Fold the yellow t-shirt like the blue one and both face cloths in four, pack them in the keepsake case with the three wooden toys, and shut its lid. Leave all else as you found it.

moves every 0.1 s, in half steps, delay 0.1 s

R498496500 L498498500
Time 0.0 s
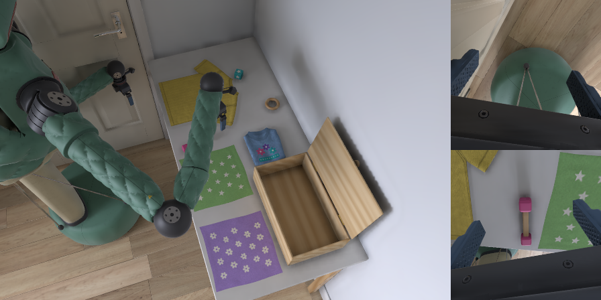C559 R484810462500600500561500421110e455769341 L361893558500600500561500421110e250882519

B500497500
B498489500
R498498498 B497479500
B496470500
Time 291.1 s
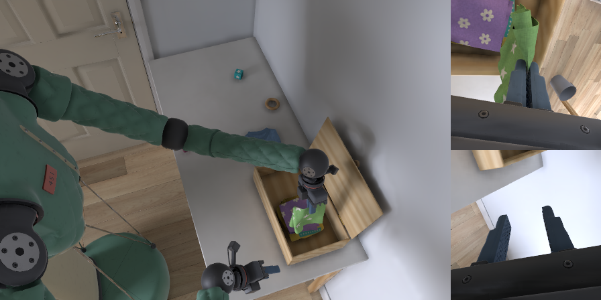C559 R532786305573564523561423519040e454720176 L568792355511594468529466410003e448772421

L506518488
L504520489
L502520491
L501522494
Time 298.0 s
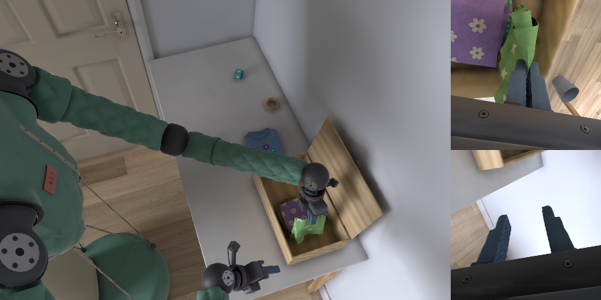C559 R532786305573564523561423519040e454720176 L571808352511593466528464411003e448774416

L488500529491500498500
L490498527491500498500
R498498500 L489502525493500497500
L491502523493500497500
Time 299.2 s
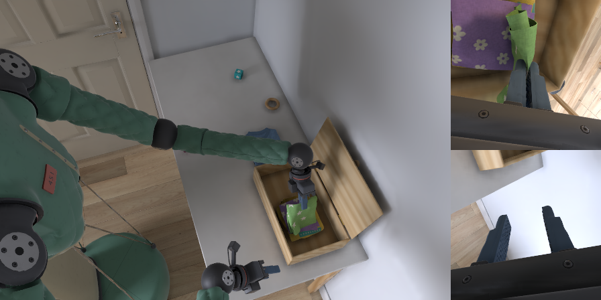C559 R532786305573564523561423519040e454720176 L566812367516585450525448418003e436782427

L490512519491500498500
L492512518491500498500
L494512518493500497500
L494514518493500497500
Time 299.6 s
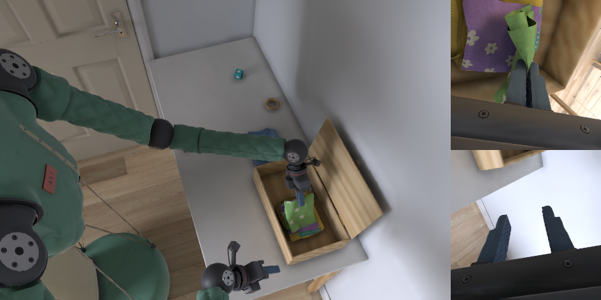C559 R532786305573564523561423519040e454720176 L565816371517582446524443422003e433785429

L492514518491500498500
L493514516491500498500
L493516514493500497500
L493516514493500497500
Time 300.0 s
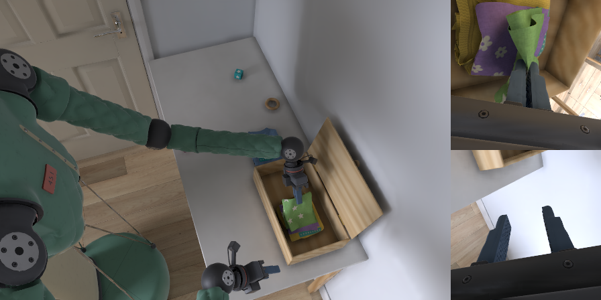C559 R532786305573564523561423519040e454720176 L564819374518579441524439425003e430787430

L494516512493500497500
L494518512491500496500
L494518510491500496500
L494518510493500497500
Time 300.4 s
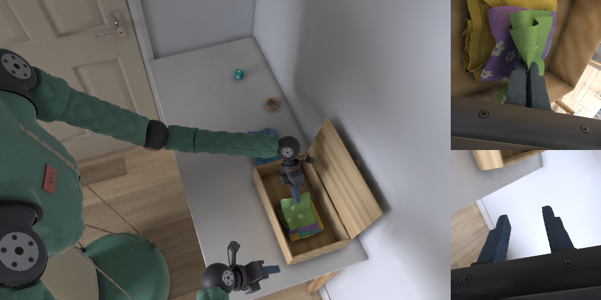C559 R532786305573564523561423519040e454720176 L563824377520575437522433429003e427789431

L496518509493500497500
L496518509493500497500
L497510505496500499500
hold
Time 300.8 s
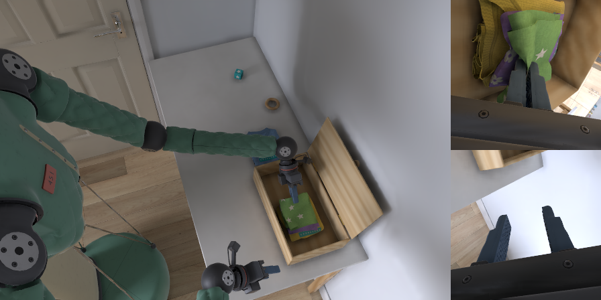C559 R532786305573564523561423519040e454720176 L563829379521571433521430432003e425791430

hold
hold
L496494501500500500506
L497494503502500500512
hold
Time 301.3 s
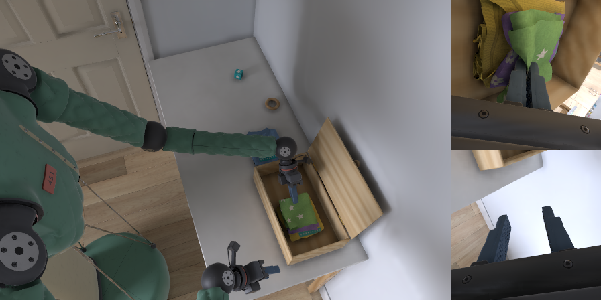C559 R532786305573564523561423519040e454720176 L563829379521571433521430432003e425791430

L497496505502500502500
L495496507504500501500
L494496512504500501500
L492496512504500501500
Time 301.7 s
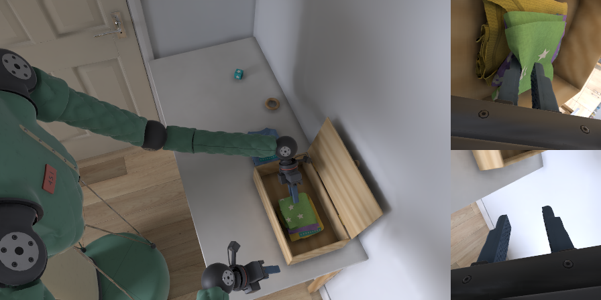C559 R532786305573564523561423519040e454720176 L563828380521573435521432430015e425790431

L493494514507500503500
L493494514507500503500
L495496513504500501503
L495496513504500501500
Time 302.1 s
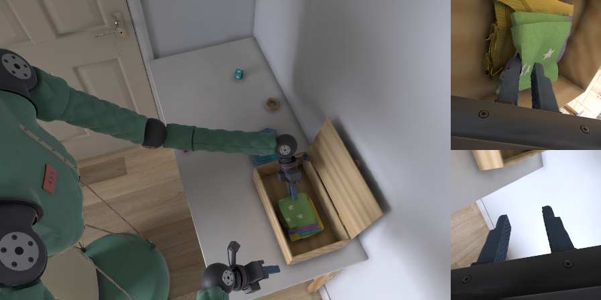C559 R532786305573564523561423519040e454720176 L562828382520576438523435427015e425790433

L495496513506500501500
L492496512507500503500
L492496512507500503500
L495494513504500501500
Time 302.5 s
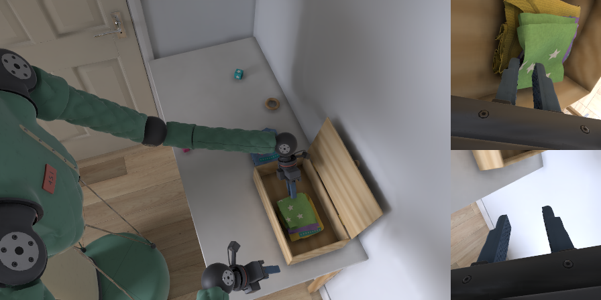C559 R532786305573564523561423519040e454720176 L561828385518579442524439424018e425789435

L495492513504500501500
L491478514
L485462516502500500503
L480456521
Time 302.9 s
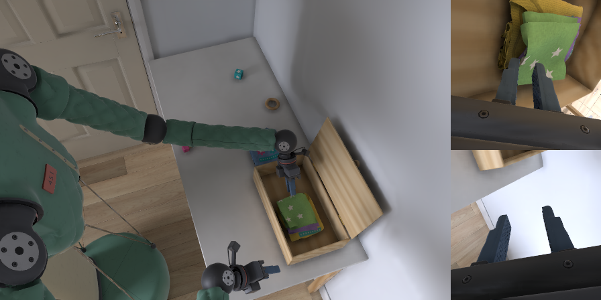C559 R532786305573564523561423519040e454720176 L559825388518581444524441423018e424789437

L476458522500500500504
L469462525502500502500
L465464526505500503500
L461466527507500503500
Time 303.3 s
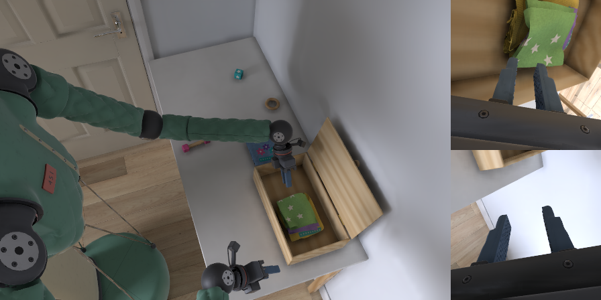C559 R532786305573564523561423519040e454720176 L554817393518582446524443422022e421790442

L461470529507498503500
L474482520505498503500
L491492506502500502503
hold
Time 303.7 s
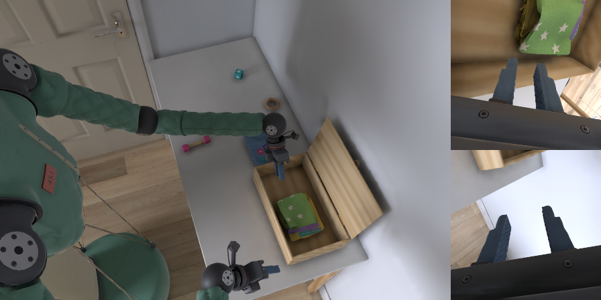C559 R532786305573564523561423519040e454720176 L548812397517585449526447419022e416790448

hold
hold
L497496503
hold
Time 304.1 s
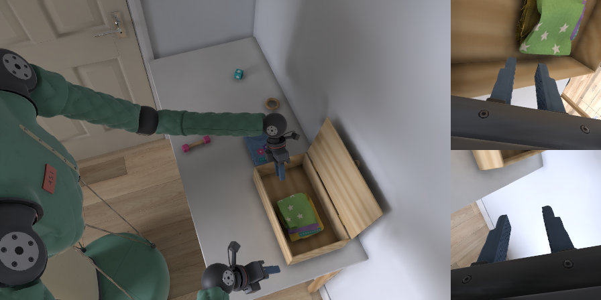C559 R532787305573564523561423519040e454720176 L548812397516585450526447419025e417790448

hold
hold
L479486515502500502500
L458476530507498503500
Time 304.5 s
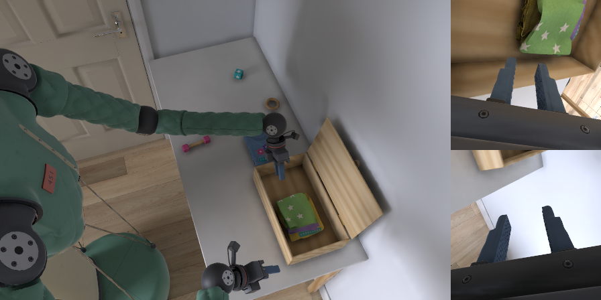C559 R532786305573564523561423519040e454720176 L548812397516585450526447419025e417790448

L446474541509498502500
L443478539509498504503
L443478539509498504500
L443480539507498505503
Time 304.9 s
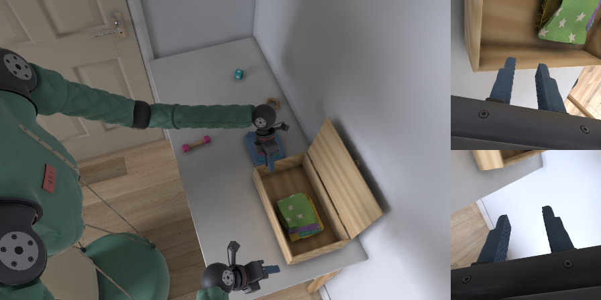C559 R532786305573564523561423519040e454720176 L537807406515589456529454416028e409791455

L443486539507498505500
L440486542509498504500
L440486542509500502500
L440490542507498503503
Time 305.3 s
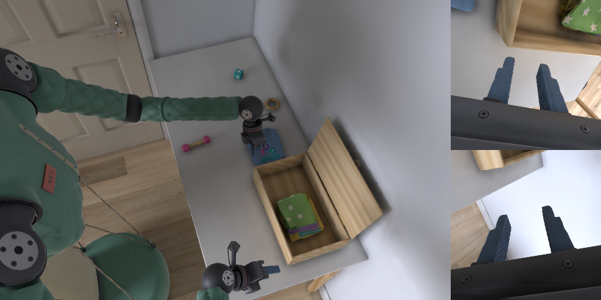C559 R532786305573564523561423519040e454719176 L524804414513592462531460414029e400791463

L438492543509498504500
L437494541509498504500
L439496538507498505500
L439498540509498504503
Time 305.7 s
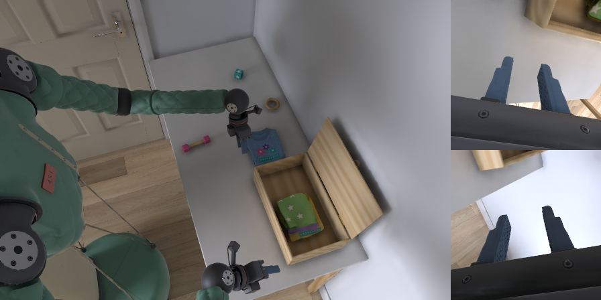C559 R532786305573564523561423519040e454719176 L513803422512594468533465412032e390791471

L441500540509498504500
L441500540509498504500
L443504537507498505500
L445504537507498505503
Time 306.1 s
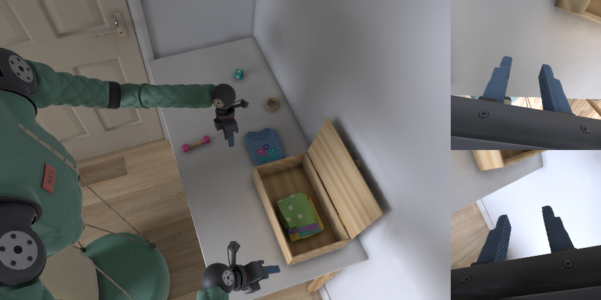C559 R532786305573564523561423519040e454719176 L499804432510596475536473411035e379790478

L446508533509500504500
L446508533509500502500
L448510532509498504500
L452510531509498504503
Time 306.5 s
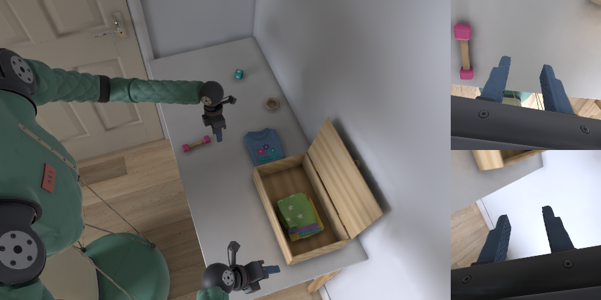C559 R532786305573564523561423519040e454719176 L487806439507598481538480410038e368787485

L453512529509498504500
L455512528509498502500
L459514528509498502500
L462516523509498504503
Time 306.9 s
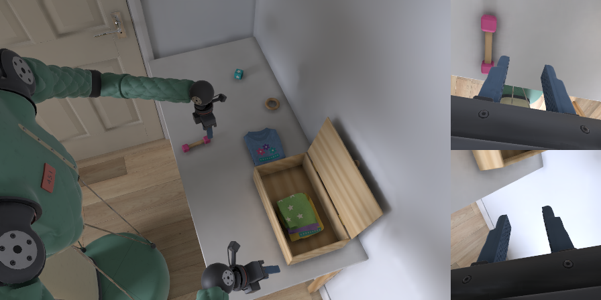C559 R532786305573564523561423519040e454719176 L478809445505599488539487409041e359785490

L464516522507498505500
L467518520507498505500
L471518517509498502500
L473520516509498502503
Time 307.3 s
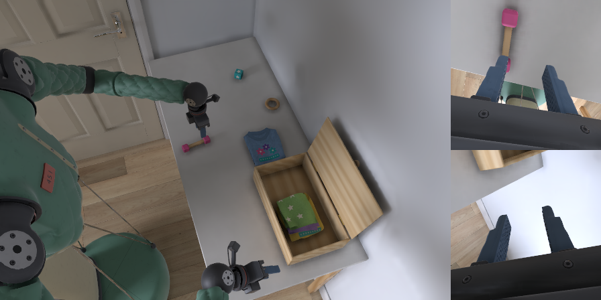C559 R532786305573564523561423519040e454719176 L471813449502600494541494409044e353782493

L476520513509498504500
L480518513507498503500
L484520510
L485522507502500500503
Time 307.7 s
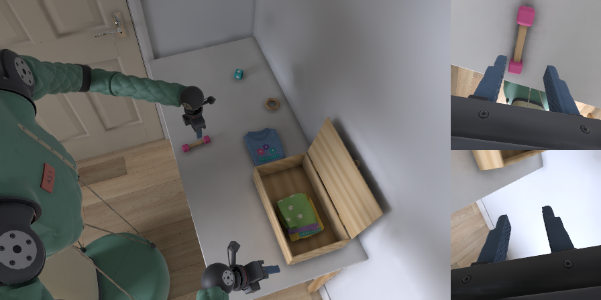C559 R532786305573564523561423519040e454719176 L466817452501600500543500409047e349781494

L489520507
L493518506500500500500
L497512503
hold
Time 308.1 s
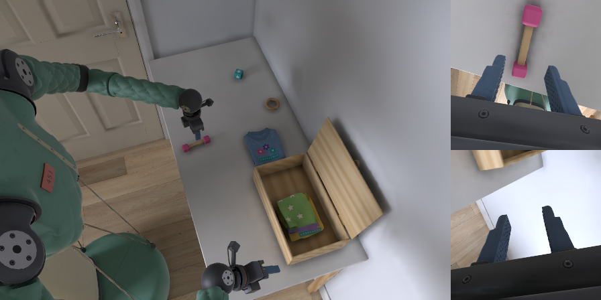C559 R532786305573564523561423519040e454719176 L465822453500600500542500409050e346781494

hold
hold
L496506501500500500497
L496514501500500500496
L496522501
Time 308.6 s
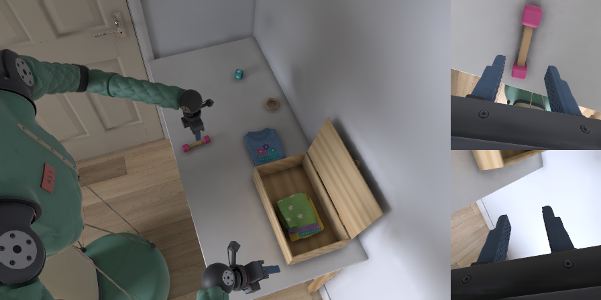C559 R532786305573564523561423519040e454719176 L465823453500600501542500409050e345781494

L496526501
L497530503
L497532503500500500496
L496532501
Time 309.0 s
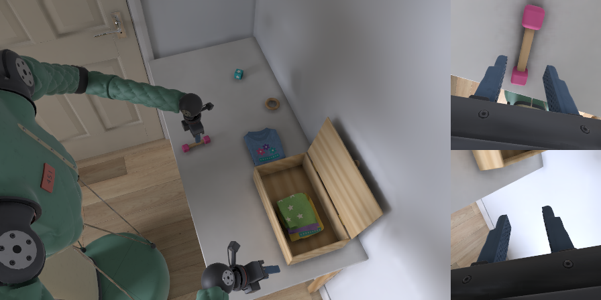C559 R532786305573564523561423519040e454719176 L464829453500600501542500409046e344782493

L496532501
L496534501
L498532500500500498496
L498530502
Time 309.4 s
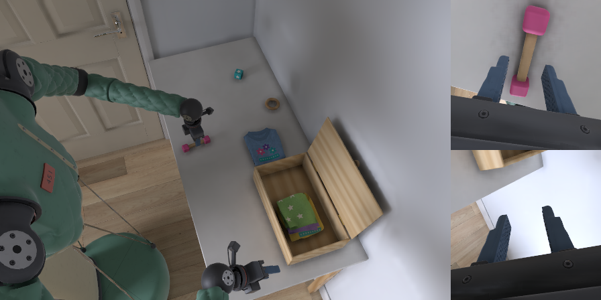C559 R532786305573564523561423519040e454719176 L464837453500600500542500409042e343784491

L497528503500500500500
L496524501
L496518501
hold
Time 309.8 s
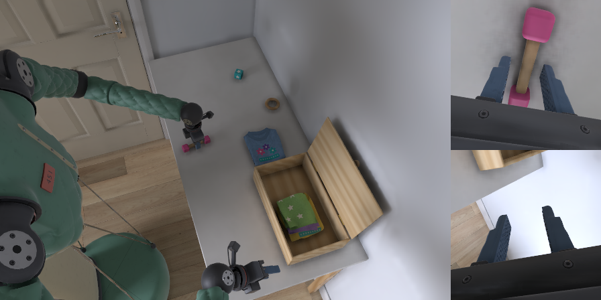C559 R532786305573564523561423519040e454719176 L464843453500600500542500409038e343785489

L498502500500500500497
L498498500500500500496
L498498500500500500496
hold
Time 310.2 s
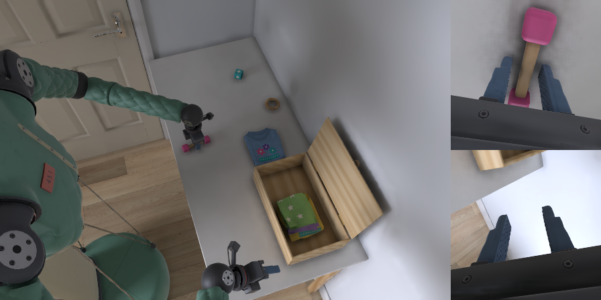C559 R532786305573564523561423519040e454719176 L464845453500600500542500409034e343785489

L498498502500500500496
hold
L496498501500500498496
hold
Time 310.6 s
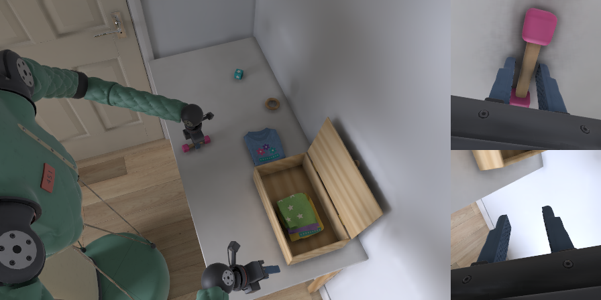C559 R532786305573564523561423519040e454719176 L464845454500600501542501409027e343785489

L498498500500500500496
hold
L498498502500500500496
hold
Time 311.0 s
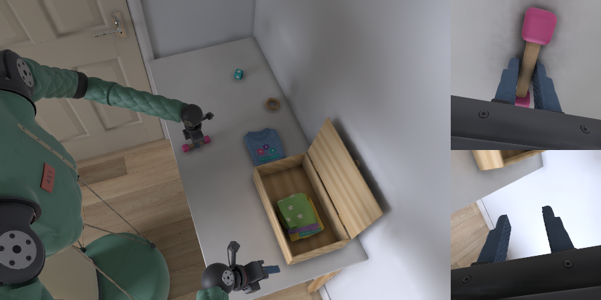C559 R532786305573564523561423519040e454719176 L464845453500600500542500409019e343785489

L498498500500500500496
hold
L498498500500500500496
hold
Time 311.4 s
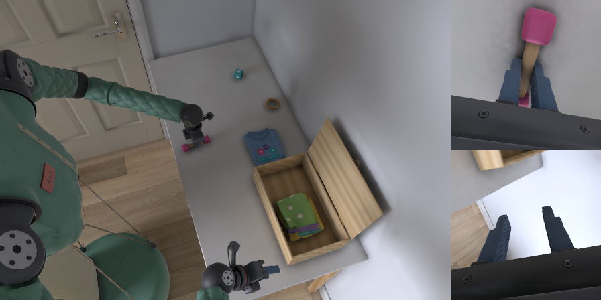C559 R532786305573564523561423519040e454719176 L464845453500600501542500409013e343785489

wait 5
L498500500
hold
hold
L498490500
L498480500
L500474500
L500472500
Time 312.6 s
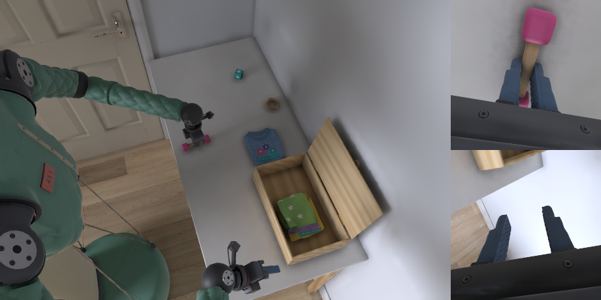C559 R532786305573564523561423519040e454720176 L464842453500600501542500409013e343785489

L503470497
L505468497
L507466494
L509466494
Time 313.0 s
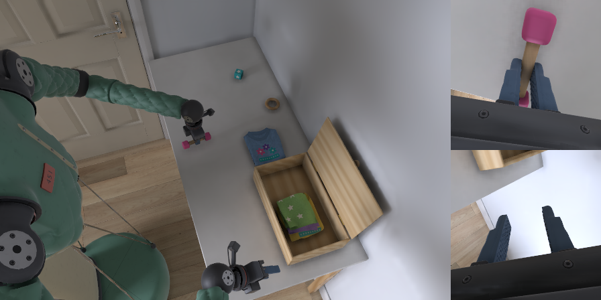C559 R532786305573564523561423519040e454719176 L465836452500600501542501409013e344784490

L515464493
L516466490500502500500
L518464488
L520462487500502500500
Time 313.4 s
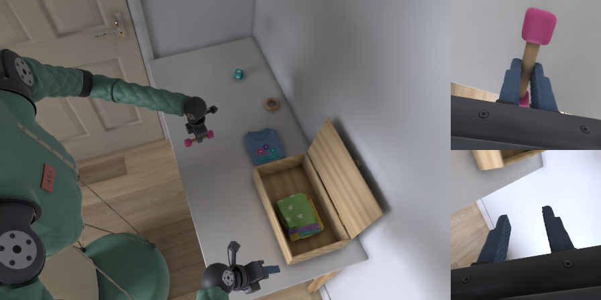C559 R532786305573564523561423519040e454719176 L469829450500600501542501409013e349785490

L526462486
L529462483500502500500
L531462481
L534462480500502498500
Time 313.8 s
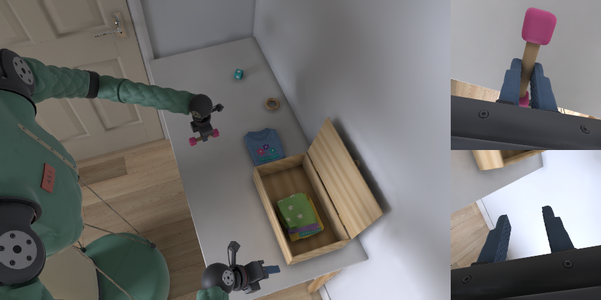C559 R532786305573564523561423519040e454719176 L475821447500600501540501409013e356785489

L539464475498504498500
L541464474e568488503
L545464473500502500500e577474516
L547466473500502500500e578468517
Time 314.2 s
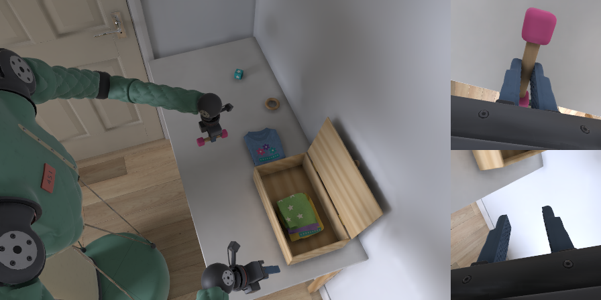C559 R532786305573564523561423519040e454720176 L484813441500600500539500408013e368785488

L549468473e578468511
L553468470500502500500e582466508
L554470467500504500500e582468502
L556472467e580478490
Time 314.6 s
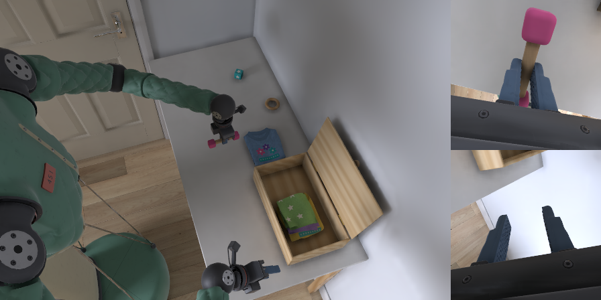C559 R532786305573564523561423519040e454719176 L496807434500600501537501407013e384778491

L560476464498502498500e582470492
L558478467500502498500e579470488
L560478466500504498500e576482473
L562482464e573494459
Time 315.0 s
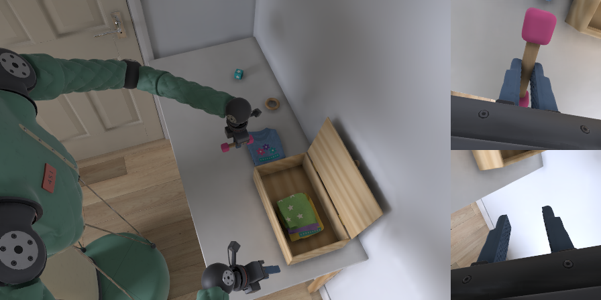C559 R532786305573564523561423519040e454719176 L508803428500600501536501407013e400771490

L562486466500502500500
L560490466500502500500
L560492466
L558496467500502498500
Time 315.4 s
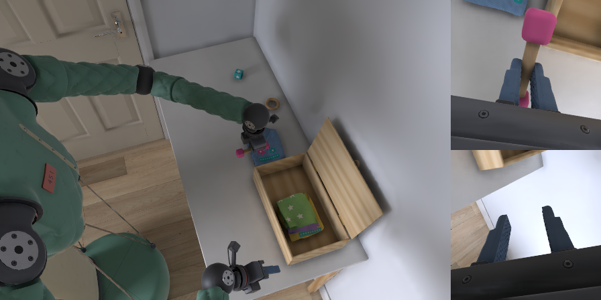C559 R532786305573564523561423519040e454719176 L523800419500600500534501406013e414770482

L558498467500504498500
L555502469
L553504472500502498500
L549508473
